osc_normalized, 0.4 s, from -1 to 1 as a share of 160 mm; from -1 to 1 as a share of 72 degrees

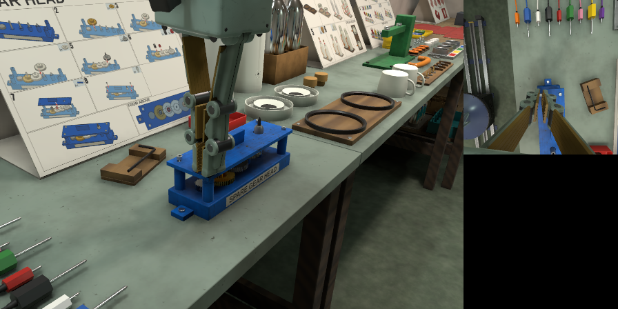R 786 384 92, 0 0 -100, 99 -17 0, 7. Base. Camera 464 774 331, 53 -73 -42, -80 -60 4

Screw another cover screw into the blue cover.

[-0.004, 0.003, 0.000, -0.002, 0.002, -0.489, 0.92, 0.000, 0.000, 0.000]
